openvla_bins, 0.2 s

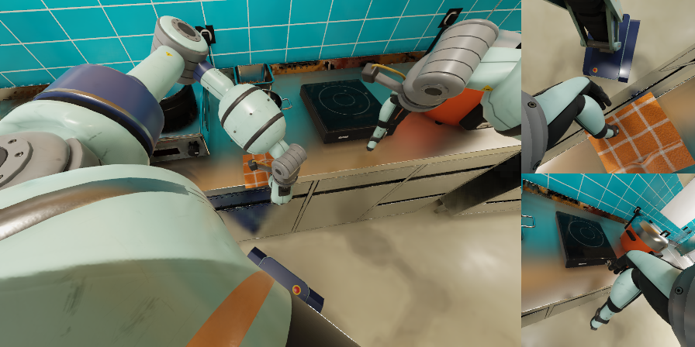R 281 -102 435, 1 57 82, 58 -67 46, 96, tips 15 -12 123, 21 106 124, 4 106 125, -13 107 122. L 41 41 619, -11 -18 98, -13 -97 -19, 44, tips 15 -19 125, 21 -77 126, 4 -77 126, -13 -78 121. Camera 1433, -1 -57 -82

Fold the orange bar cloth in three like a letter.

128 128 128 128 128 128 255 128 128 128 128 128 128 128 128 128 128 128 128 125 127 127 128 128 128 92 128 123 128 128 133 128 128 133 128 128 132 128
